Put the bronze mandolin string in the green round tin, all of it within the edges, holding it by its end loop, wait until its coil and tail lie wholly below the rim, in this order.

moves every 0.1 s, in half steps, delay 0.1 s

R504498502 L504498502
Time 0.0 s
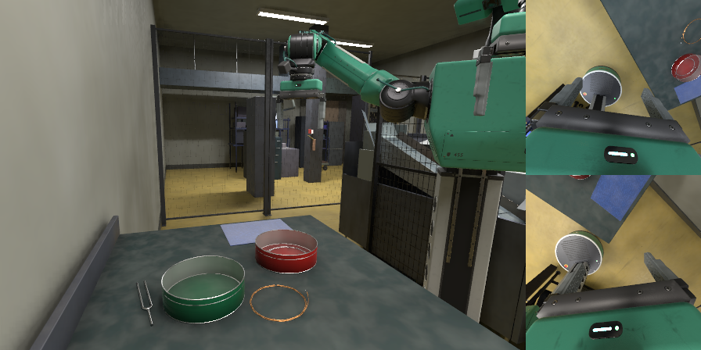C510 R526501451500600499411500545110e551422539 L595494349500600500411500545110e687451337

Re487518504
Re473546513
Re462564516
Re460570516 L502498501
R503498499e462570512
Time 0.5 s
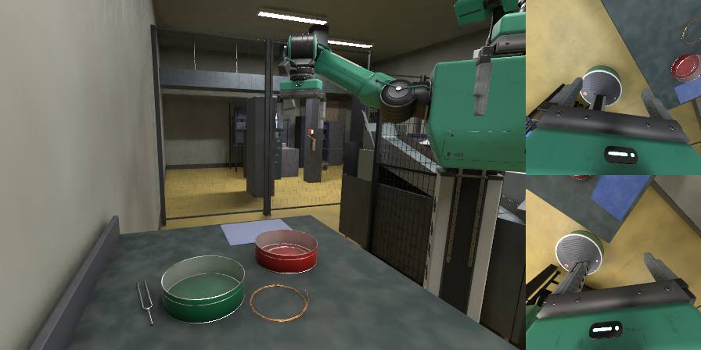C510 R526501451500600499411501545110e547430542 L595494349500600500411500545110e686451337

Re463570506
Re466570505
R502498501e469566500
Re471564499
Re473560495
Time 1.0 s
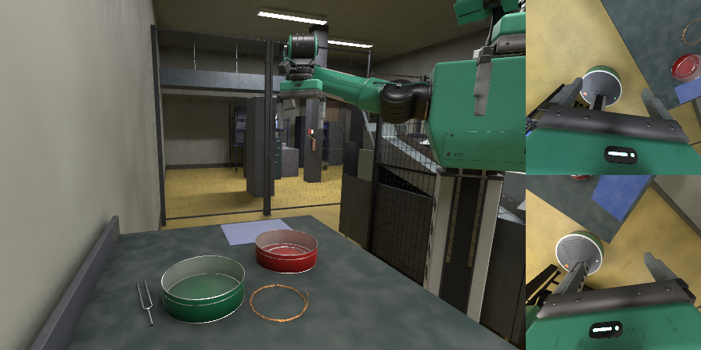C510 R526501451500600499411501546110e539448545 L595494349500600500411500545110e687451337

Re475556492
Re478552491
R504498500e480546490
Re481544488
Re483540489
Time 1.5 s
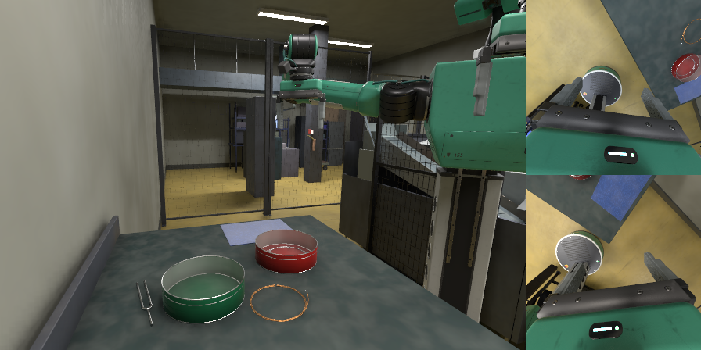C510 R526501451500600499411501546110e534462544 L595494349500600500411500545110e687451337

Re486534488
Re488530492
Re488532489
R503498499499500502460e489528490
R502502492500498500460
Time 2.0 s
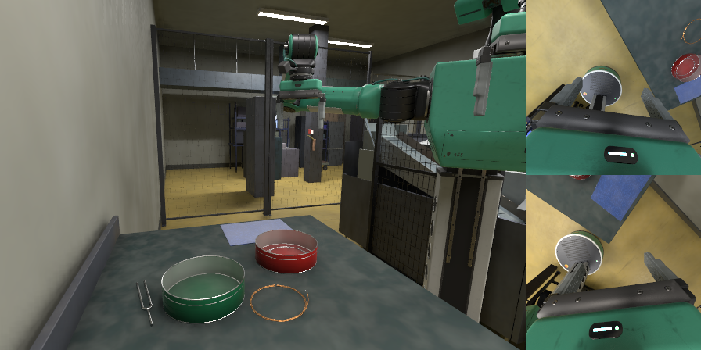C510 R526501451500600499411501546110e531471542 L595494349500600500411500545110e687451337

R501508480500498500460
R499520454
R496534426
R493542409502498501500
R491544405500496500460
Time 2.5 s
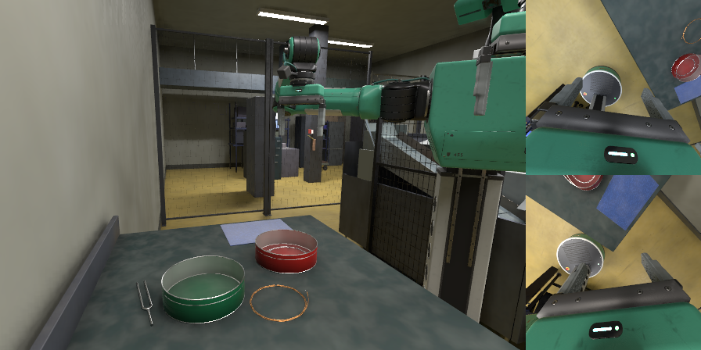C510 R525507439500600499411501545089e524474532 L595494349500600500411500545110e687451337

R492544406499496502460
R493542409499498502460
R494542407499498502465e471528408
R492542406
R492542406499498502500
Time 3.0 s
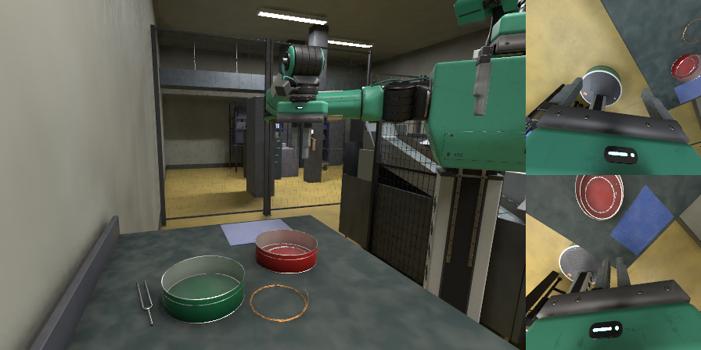C510 R523520413500600500410500543012e514483507 L595494349500600500411500545110e687451337

R492544406499496502500
R492544406
R492542406497498501500
R491544408497498501500
R490546410499498502500e507522412
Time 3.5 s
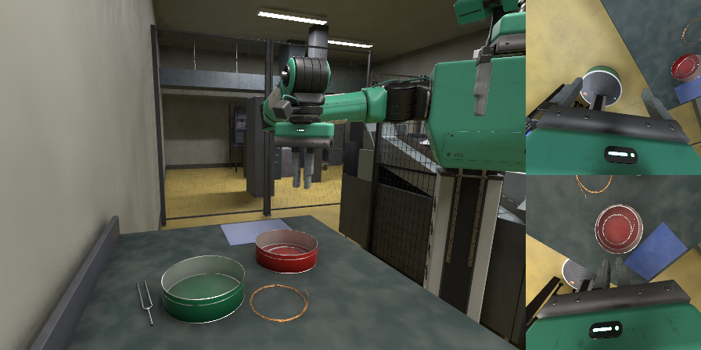C510 R520532387501600500409501541012e511491482 L595494349500600500411500545110e687451337

R491552412499498502500
R490558414499496502500
R493566422
R493574431
R494572445496498503500
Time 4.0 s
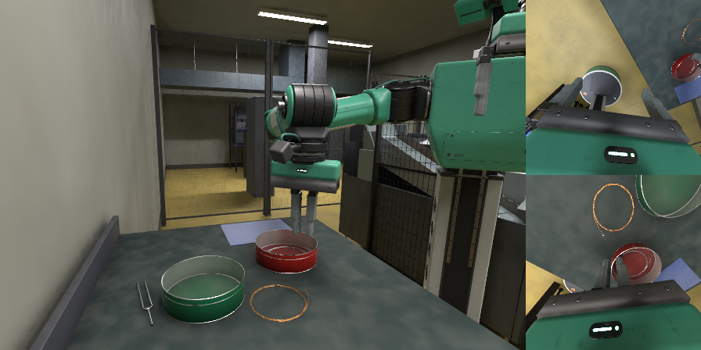C510 R518549364501600501408500539012e515498459 L595494349500600500411500545110e687451337

R495562461
R498546478499498502500
R499528488
R500512496
hold
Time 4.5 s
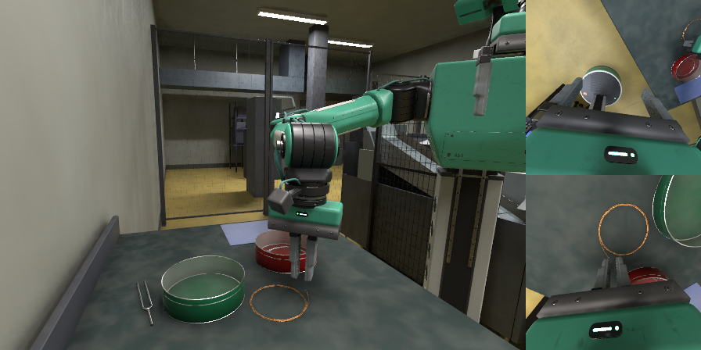C510 R517563356500600501407500537012e519504450 L595494349500600500411500545110e686451337

R502498501
hold
hold
R504498502500498500500
hold
R505500503
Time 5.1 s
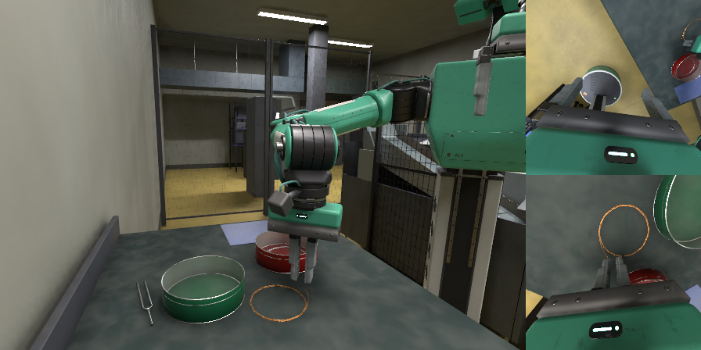C510 R517563356500600500407500537012e520504450 L595494349500600500411500545110e686451337

R507504504
R509504505500502500500
R509504505
R509504505
R509504505
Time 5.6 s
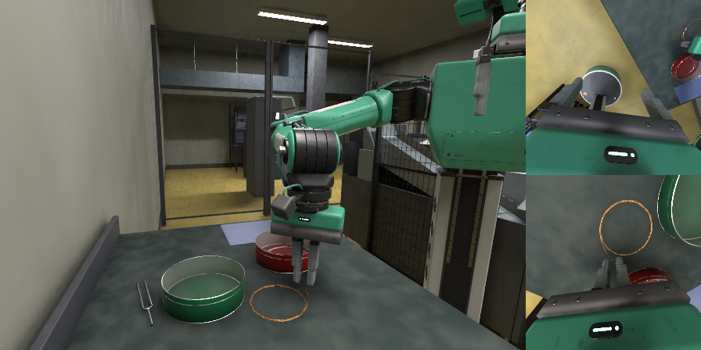C510 R519565357500600500407500537012e520505451 L595494349500600500411500545110e686451337

R509504505
R509504505
R509504505
R509506505
R505506503
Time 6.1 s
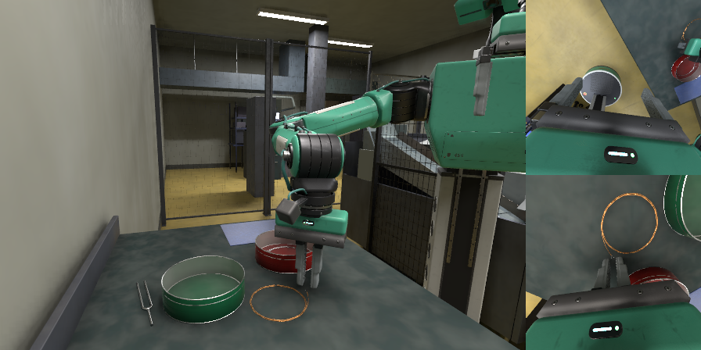C510 R520567358500600500407500537012e520506452 L595494349500600500411500545110e686451337

R504506502
R502506501
R502506501
R502506501
R502498501
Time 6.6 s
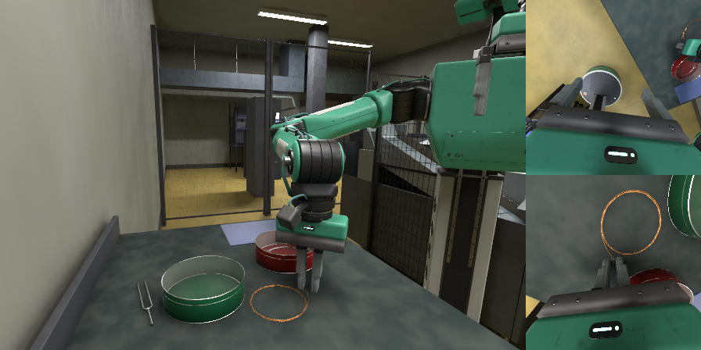C510 R520569358500600500407500537012e520507452 L595494349500600500411500545110e686451337

hold
hold
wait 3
R502498496
R501498494
R500500496
